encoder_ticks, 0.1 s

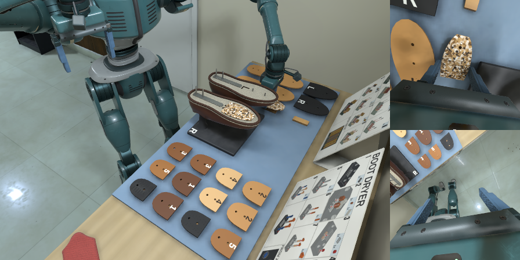R joints 125 58 -91 121 -59 105 -114, 329 -226 389, 0 0 -100, 0 -100 0, 110. L joints 85 65 -111 93 -94 64 -131, 446 386 48, 1 0 -100, 34 -94 0, 65. Torso joints 432. Base. Camera 1035 -387 786, -59 41 -70, 57 82 0
3474,2711,1009,3420,1380,3238,754,110,3016,2782,781,3104,977,2776,563,65,432,0,0,2048

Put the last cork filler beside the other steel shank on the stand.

3473,2712,1009,3420,1380,3238,753,110,3068,2816,808,3145,993,2850,560,61,432,0,0,2048
